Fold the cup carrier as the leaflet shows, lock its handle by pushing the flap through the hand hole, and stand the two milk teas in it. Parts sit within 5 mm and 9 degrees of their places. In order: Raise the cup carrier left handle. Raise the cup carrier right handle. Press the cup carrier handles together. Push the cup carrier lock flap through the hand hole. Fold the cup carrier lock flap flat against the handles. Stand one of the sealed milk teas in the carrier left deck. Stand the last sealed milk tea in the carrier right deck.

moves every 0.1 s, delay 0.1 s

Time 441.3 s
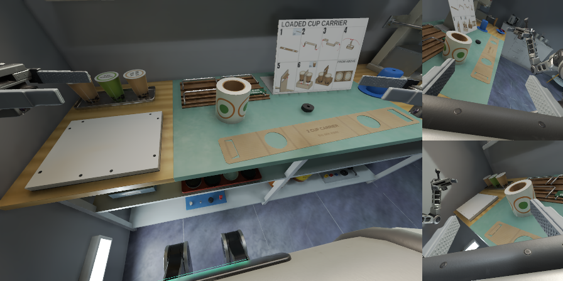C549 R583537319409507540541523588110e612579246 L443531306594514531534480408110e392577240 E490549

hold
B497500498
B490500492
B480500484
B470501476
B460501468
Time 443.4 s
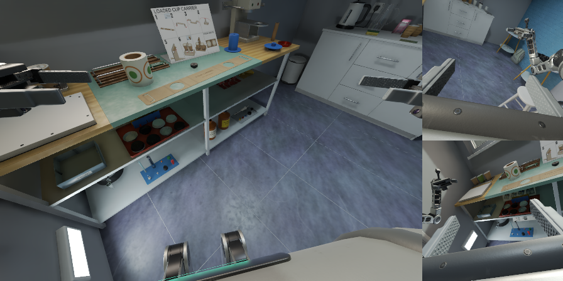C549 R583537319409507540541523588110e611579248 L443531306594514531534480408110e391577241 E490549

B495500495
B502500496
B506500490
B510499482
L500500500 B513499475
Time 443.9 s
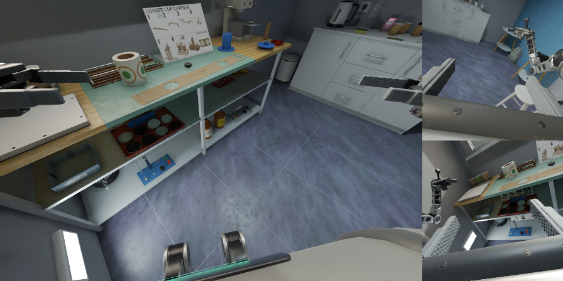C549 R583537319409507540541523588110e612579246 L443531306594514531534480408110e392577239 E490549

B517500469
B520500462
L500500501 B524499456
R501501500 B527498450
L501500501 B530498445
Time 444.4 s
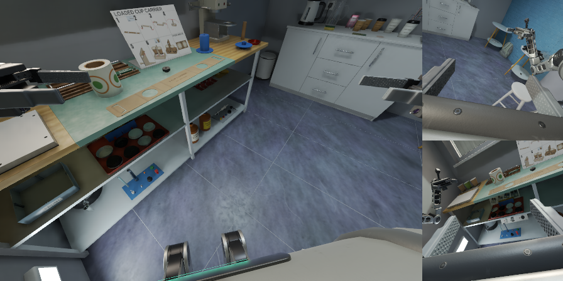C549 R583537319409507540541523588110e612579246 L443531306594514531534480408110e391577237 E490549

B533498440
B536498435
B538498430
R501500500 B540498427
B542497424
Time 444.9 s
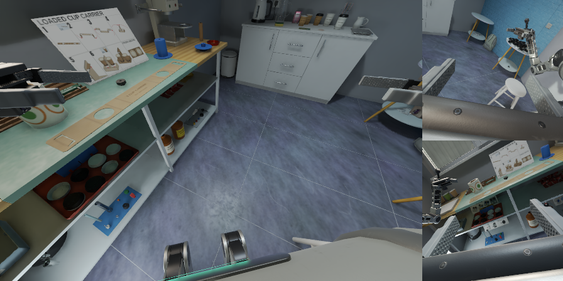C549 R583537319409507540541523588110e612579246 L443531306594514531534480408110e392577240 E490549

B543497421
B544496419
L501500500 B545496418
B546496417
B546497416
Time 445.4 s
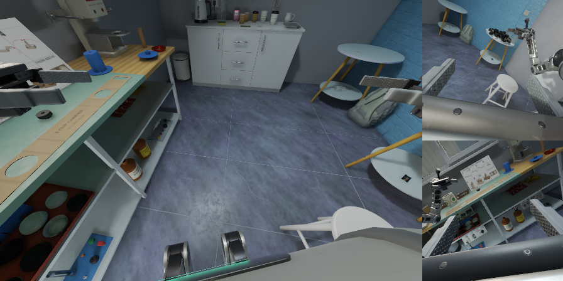C549 R583537319409507540541523588110e611579247 L443531307594514531534480408110e392577234 E490549

B546497416
B545497417
L500500500 B544496419
B543497421
B542497424
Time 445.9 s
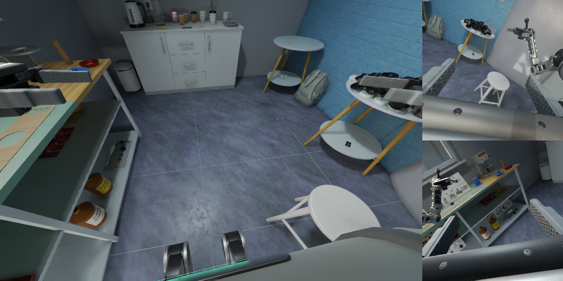C549 R583537319409507540541523588110e611579247 L444531307594514531533480408110e392577235 E490549

B540497427
B538497430
B536498434
B534499439
B531499444
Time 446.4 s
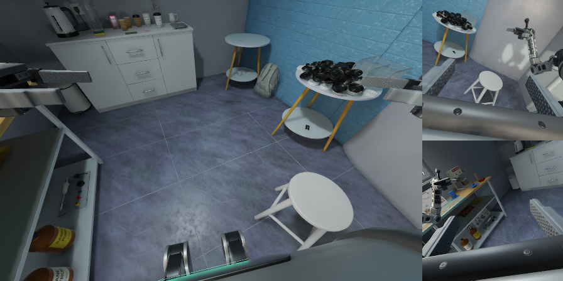C549 R583537319409507540541523588110e612579246 L443531306594514531534480408110e392577240 E490549

B527499450
R500500500 L500500499 B524499456
R499500500 L499500499 B521499462
B518499468
B514499475
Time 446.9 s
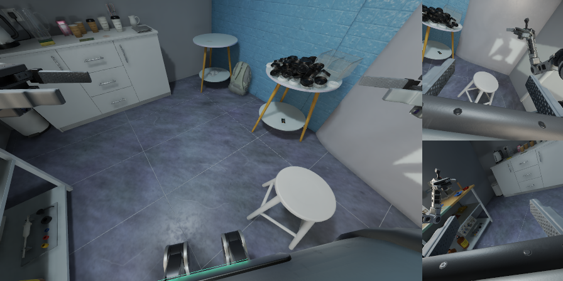C549 R583537319409507540541523588110e612579246 L443531306594514531534480408110e392577238 E490549

B510500482
R499499500 L499500499 B506500489
hold
B500500502
B500500508
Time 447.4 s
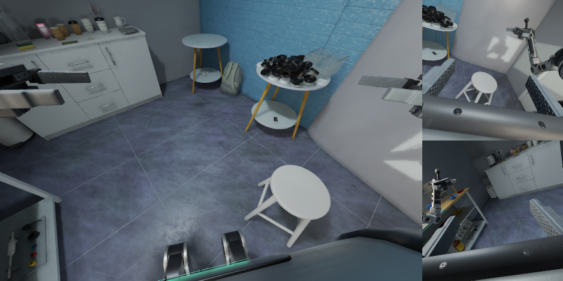C549 R583537319409507540541523588110e612579246 L443531306594514531534480408110e392577240 E490549

B501500514
B502500520
B502500525
B503500531
R500500501 B503500536
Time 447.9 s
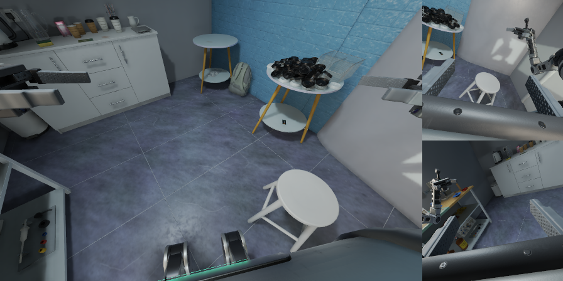C549 R583537319409507540541523589110e612579244 L443531306594514531534480408110e392577241 E490549

R499500501 L499500500 B503500541
B503501546
B504501551
B505500556
B505500560
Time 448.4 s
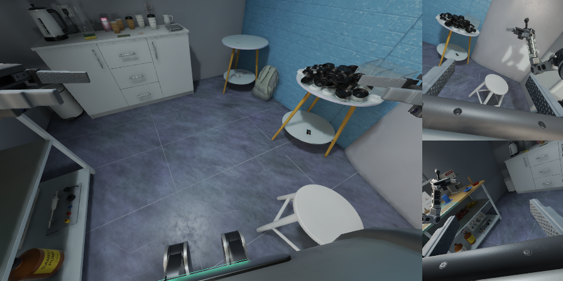C549 R583537320409507540541523589110e612579243 L443531306594514531534480408110e392577242 E490549

B505500564
R499500500 B505500568
B505500571
B506501574
R500500500 B506501577
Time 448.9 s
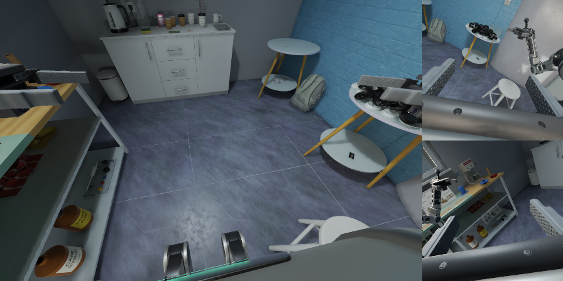C549 R582537320409507540541523589110e612579243 L443531306594514532534480408110e392577243 E490549

L499500500 B506500579
B506500581
B507501583
L500500500 B507501584
B506500585
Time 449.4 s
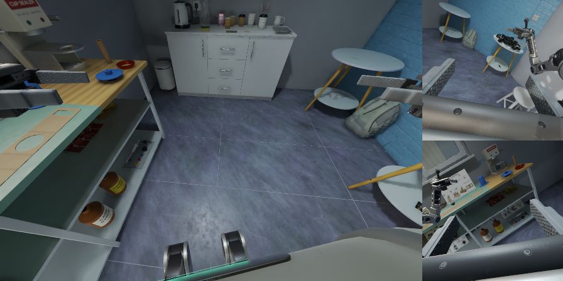C549 R582537320409507540541523589110e613579242 L443531306594514532534480408110e392577243 E490549

B506500585
B507501585
B507501585
B506500585
B506500583
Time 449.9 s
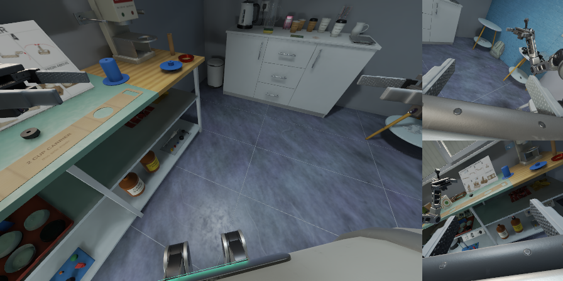C549 R582537320409507540541523589110e612579246 L443531306594514532534480408110e391577240 E490549

B507501581
B507501579
B506500578
B505500575
B505500572
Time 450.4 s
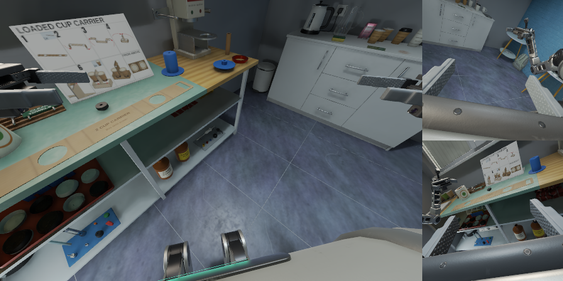C549 R582537320409507540541523589110e612579243 L443531306594514531534480408110e392577243 E490549

B505501568
B505501564
B505500560
B505500557
L501500500 B504500552
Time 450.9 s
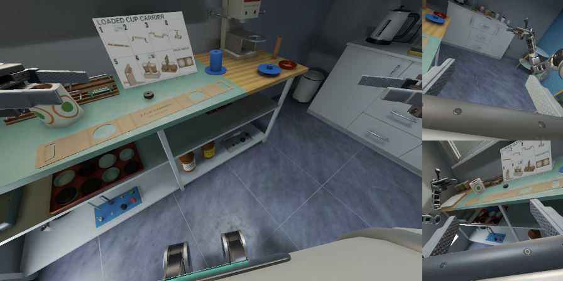C549 R582537320409507540541523589110e612579243 L443531306594514531534480408110e392577242 E490549

B503500547
R501500499 B503500542
B503500538
B503500532
B502500526
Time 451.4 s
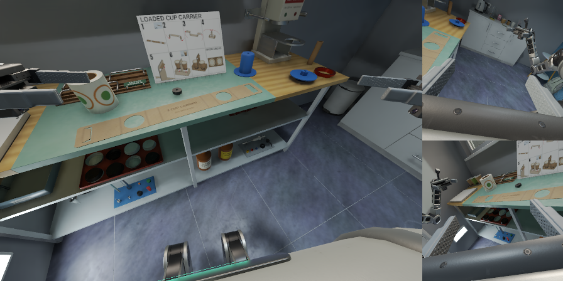C549 R583537320409507540541523589110e612579246 L443531306594514531534480408110e391577240 E490549

L501500501 B502500520
B501500515
R501500500 B501500510
hold
hold
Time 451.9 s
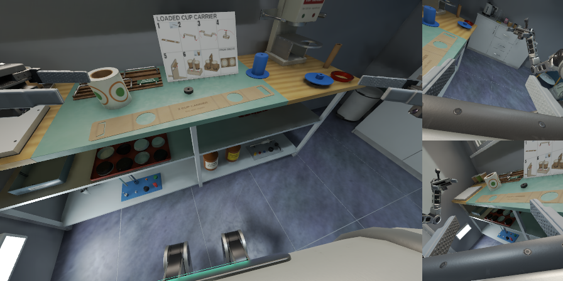C549 R583537320409507540541523589110e612579246 L443531306594514531534480408110e392577240 E490549

hold
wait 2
E502498
E515482
E536458
E553437
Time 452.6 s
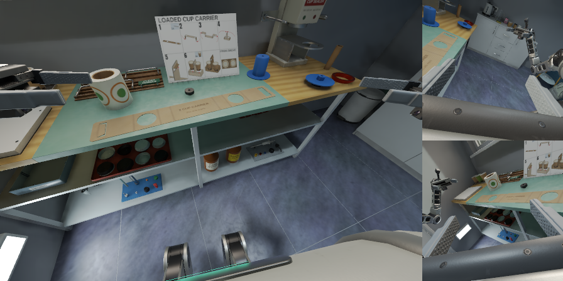C548 R584538318409507542542523588110e612580244 L444531307594514530532480408110e392577242 E490548

E554435
E538454
hold
hold
hold
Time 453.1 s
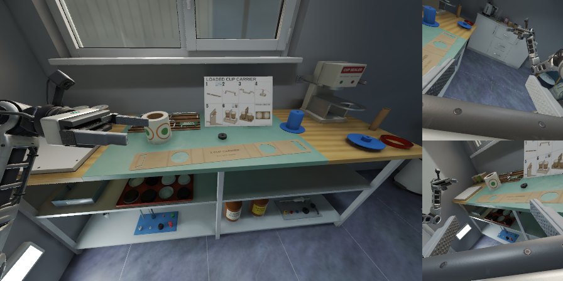C533 R602543296421507561560523576110e612585217 L462537315599514508511480403110e397583263 E503533

hold
hold
hold
R496494504498496502500 L500500504497500495500
R491487509496491504500 L501501508493500490500
R485479516493487507500 L501502514489500483500
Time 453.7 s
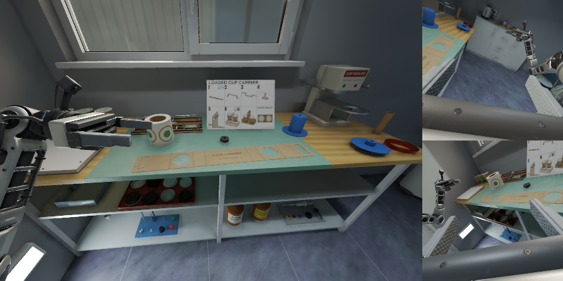C532 R601542295419506558558525578110e613585216 L464537317599509507509476403110e398584265 E504532

R482472522489485510500 L500502519486499477500
R482468531486488515500 L500500524484498471500
R483468539485493519500 L499498527483496468500
R486474547486501523500 L498496528483494467500
R488482553488508525500 L496494527483493467500
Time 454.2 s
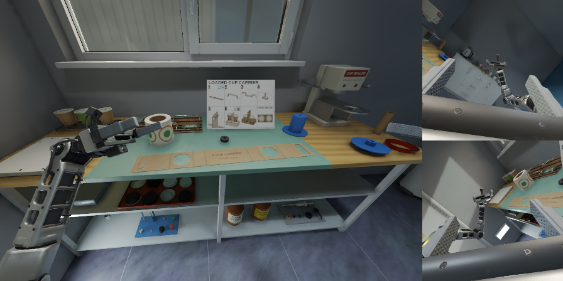C532 R593528309408497540533552579110e625569229 L464538327594468512495452412110e412596261 E504532

R489490557490512527500 L493493528482492467500
R488494558491513527500 L490493529481491468500
R486498557491513527500 L487497530479490470500
R484501555491512525500 L486502531477491472500
R481505553489509522500 L486509533474493474500
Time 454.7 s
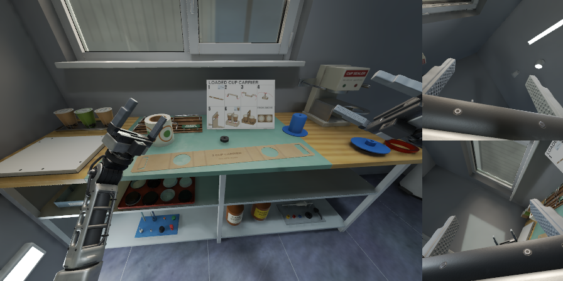C532 R585522339427467559514578561110e621572241 L459535343556430543472434430110e434606256 E504532

R478508552488506520500 L488516536472494476500
R477513551486504516500 L495525540469496483500
R478517551483503512500 L503530543468497490500
R484522548481502507500 L502527539472494498500
R491527545481501503500 L499524533474490504500e429455532
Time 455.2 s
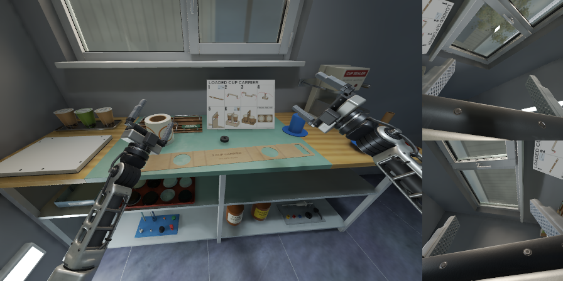C532 R574528367445463575491592538110e614573258 L455545364526448582450421466110e427605255 E504532

R501532543478501499500 L496522528473487509500e444448536
R509538542475502495500 L494522522470485512500e463449537
R512543536473501489500 L493522514467486515500e480455535
R507546530472498483500 L496524505465490516500
R507543520471496480500 L497523497465493516500
